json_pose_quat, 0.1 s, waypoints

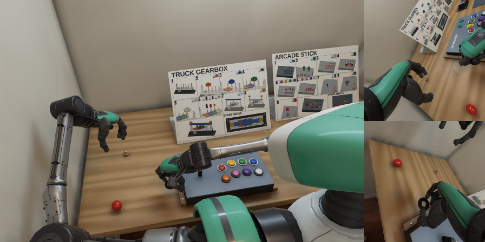R 408 258 54, 1 1 -100, 75 67 1, 19, tips 17 23 107, 17 70 108, 6 44 69, -9 40 61, -21 40 55. L 501 421 199, -1 0 -100, -76 65 1, 53, tips 15 -13 124, 24 -80 125, 7 -81 126, -10 -41 66, -21 -39 59. Base. Camera -159 308 789, 77 -13 -63, -18 -98 -2
{"right": {"position": [0.408, 0.258, 0.054], "rotation": [0.002, 0.409, 0.912, 0.004], "gripper": 0.019, "thumb": [0.017, 0.023, 0.107], "index": [0.017, 0.070, 0.108], "middle": [0.006, 0.044, 0.069], "ring": [-0.009, 0.040, 0.061], "little": [-0.021, 0.040, 0.055]}, "left": {"position": [0.501, 0.421, 0.199], "rotation": [0.003, 0.419, -0.908, -0.003], "gripper": 0.053, "thumb": [0.015, -0.013, 0.124], "index": [0.024, -0.080, 0.125], "middle": [0.007, -0.081, 0.126], "ring": [-0.010, -0.041, 0.066], "little": [-0.021, -0.039, 0.059]}, "base": [0.000, 0.000, 0.000]}

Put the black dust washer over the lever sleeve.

{"right": {"position": [0.426, 0.173, 0.097], "rotation": [0.004, 0.381, 0.925, 0.000], "gripper": 0.004, "thumb": [0.018, 0.030, 0.105], "index": [0.018, 0.061, 0.105], "middle": [0.007, 0.044, 0.064], "ring": [-0.009, 0.040, 0.058], "little": [-0.021, 0.040, 0.053]}, "left": {"position": [0.501, 0.420, 0.199], "rotation": [0.002, 0.417, -0.909, -0.003], "gripper": 0.052, "thumb": [0.015, -0.012, 0.124]}}
